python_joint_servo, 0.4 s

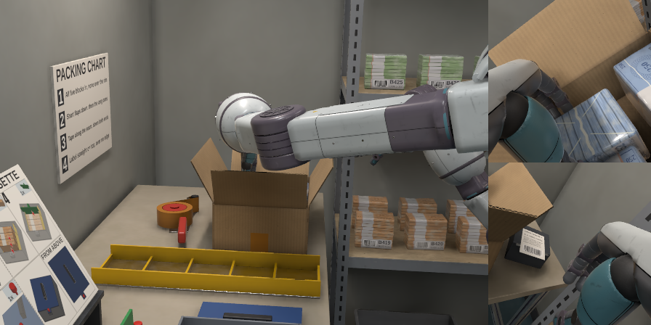R joints 6 21 41 139 21 -92 9, 439 -553 206, 20 -12 -97, 85 -47 24, 40, tips 21 28 153, 30 88 155, 6 88 154. L joints 89 -5 -84 54 86 -52 -20, 751 -347 142, 0 1 -100, -26 97 1, 72, tips 22 -9 154, 30 -102 155, 6 -102 154. Torso joints 542. Base. Camera 107 1297 660, 36 -90 -25, -93 -37 1
right.servo_j([0.110, 0.358, 0.710, 2.418, 0.367, -1.614, 0.159])
right.gripper.move(0.040)
right.move_thumb(0.021, 0.028, 0.153)
right.move_index(0.030, 0.088, 0.155)
right.move_middle(0.006, 0.088, 0.154)
left.servo_j([1.553, -0.094, -1.471, 0.947, 1.506, -0.914, -0.350])
left.gripper.move(0.072)
left.move_thumb(0.022, -0.009, 0.154)
left.move_index(0.030, -0.102, 0.155)
left.move_middle(0.006, -0.102, 0.154)
torso.move(0.542)
base.move(0.000, 0.000, 0.000)

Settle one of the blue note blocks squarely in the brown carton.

right.servo_j([0.112, 0.359, 0.709, 2.425, 0.366, -1.619, 0.162])
left.servo_j([1.563, -0.023, -1.491, 1.048, 1.509, -0.909, -0.312])
left.gripper.move(0.057)
left.move_thumb(0.023, -0.033, 0.152)
left.move_index(0.030, -0.082, 0.153)
left.move_middle(0.007, -0.091, 0.153)
